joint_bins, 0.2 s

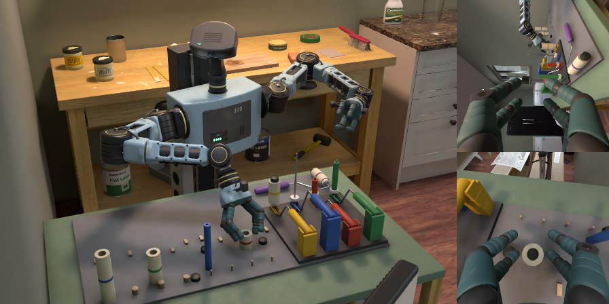R joints 112 56 -106 111 -115 65 -26, 592 -232 66, 67 -3 -74, -4 -100 0, 45, tips 18 -31 131, 19 31 131, -19 31 131, -19 -30 131. L joints 72 123 -79 124 10 59 81, 363 309 177, 49 -87 -1, -2 0 -100, 34, tips 18 26 131, 19 -25 130, -19 -25 131, -19 25 131. Torso joints 510. Base. Camera 1610 -910 950, -76 46 -46, 53 85 -1

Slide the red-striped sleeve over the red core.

128 128 128 128 128 128 128 95 128 130 128 128 126 128 128 120 128 128 135 129 128 128 128 128 128 128 128 80 128 128 128 128 128 128 128 128 128 128 128 128 128 128 128 128
